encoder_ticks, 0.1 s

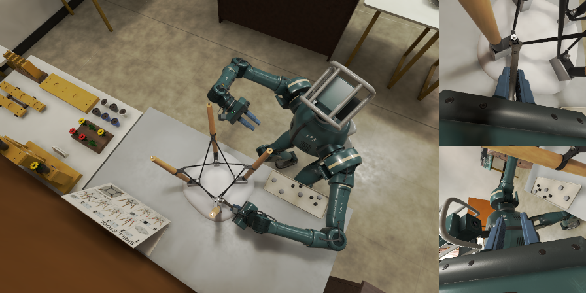R joints 111 39 -79 85 -12 86 -3, 357 -52 1102, -53 75 -39, 63 4 -78, 28. L joints 85 55 -73 91 -75 68 -24, 558 201 858, 31 -56 -77, -85 -52 4, 12. Torso joints 182. Base. Camera 626 372 2003, -10 -39 -91, -93 36 -6
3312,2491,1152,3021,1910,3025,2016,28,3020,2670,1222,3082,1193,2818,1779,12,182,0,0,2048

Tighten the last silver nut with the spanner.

3312,2492,1152,3021,1910,3025,2016,29,3048,2703,1181,3245,1026,2755,2118,0,182,0,0,2048
